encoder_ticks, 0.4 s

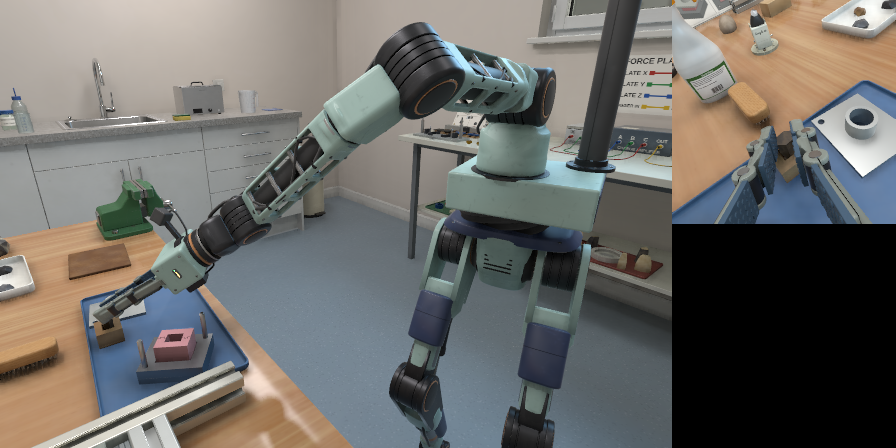R joints 5 78 -45 86 -5 -26 -124, 633 -489 66, 58 -63 -52, -74 -67 0, 17. Torso joints 370. Camera 915 176 447, -77 -53 -36, -56 83 -2
2108,2934,1535,3021,1986,1748,640,17,370

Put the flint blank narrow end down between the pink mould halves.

2120,2845,1547,3080,1881,1711,642,0,370
